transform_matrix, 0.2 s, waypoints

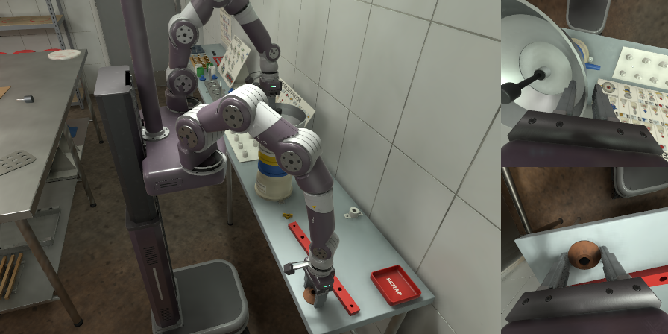R 319 -465 812, 0 0 -100, 0 100 0, 58. L 383 145 1125, 0 -12 -99, 0 99 -12, 32. Base. Camera -42 -945 1688, 25 77 -58, 95 -30 1
right matrix: -1.000 0.003 0.000 0.319 0.003 1.000 0.000 -0.465 0.000 0.000 -1.000 0.812; gripper: 0.058
left matrix: -1.000 0.004 0.000 0.383 0.004 0.993 -0.119 0.145 -0.001 -0.119 -0.993 1.125; gripper: 0.032
base: 0.000 0.000 0.000

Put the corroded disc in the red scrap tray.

right matrix: -1.000 0.003 -0.001 0.320 0.003 1.000 0.001 -0.465 0.001 0.001 -1.000 0.824; gripper: 0.050
left matrix: -1.000 0.004 0.000 0.384 0.004 0.993 -0.119 0.145 0.000 -0.119 -0.993 1.139
